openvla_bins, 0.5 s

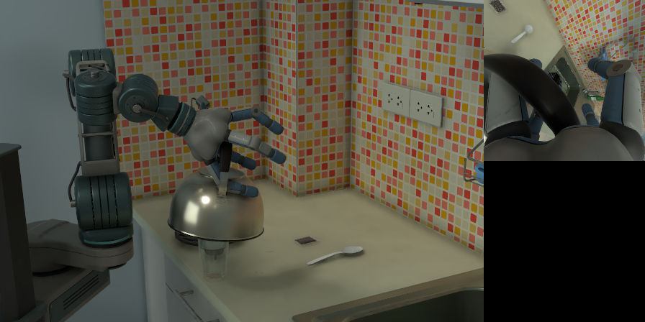R 38 -2 1382, 85 43 30, 37 -9 -92, 113, tips 0 -65 158, 68 0 158, 0 67 158, -62 0 158. Camera 1589, -3 -96 -28

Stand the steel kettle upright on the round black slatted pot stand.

152 108 195 133 144 133 216 128 128 128 128 128 128 128 128 128 128 128 128
